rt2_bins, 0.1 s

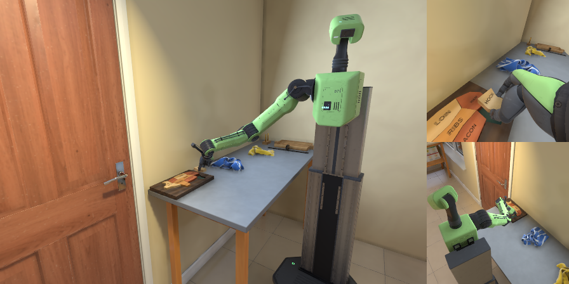R 337 -634 965, 11 -43 -89, -96 -29 3, 18, tips 15 25 124, 15 70 125, 6 45 63, -10 43 56. Base. Camera 1233 259 1420, -73 -64 -23, -66 75 -2

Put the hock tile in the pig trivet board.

0 130 128 127 128 129 128 247 128 128 128 128 128 128 128 128 128 128 128 128 128 128 128
